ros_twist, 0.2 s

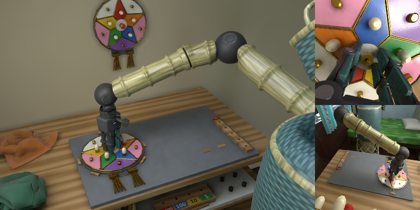R 781 205 834, -1 0 -100, -28 96 1, 30. Camera -221 667 1626, 72 -49 -49, -58 -81 -3

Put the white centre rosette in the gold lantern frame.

twist: {linear: {x: -0.002, y: -0.002, z: 0.067}, angular: {x: 0.00, y: 0.00, z: 0.00}}
gripper: {position: 0.031}
